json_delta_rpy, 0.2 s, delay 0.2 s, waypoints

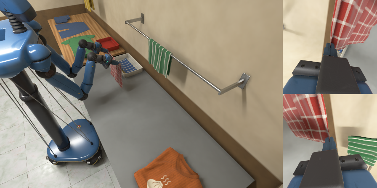R 580 -123 363, 85 0 -53, 53 -1 85, 3. L 579 118 361, 84 0 -54, -54 0 -84, 3. Base. Camera 181 -1235 1133, 35 62 -70, 87 -50 -1

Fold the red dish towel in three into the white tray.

{"right": {"position": {"x": -0.1, "y": 0.0, "z": 0.1}, "rotation": {"roll": -0.4, "pitch": 0.2, "yaw": -0.1}, "grip": 0.05}, "left": {"position": {"x": -0.2, "y": 0.1, "z": 0.1}, "grip": 0.06}, "base": {"forward": 13.7, "left": 55.2, "turn_left": 0.0}}
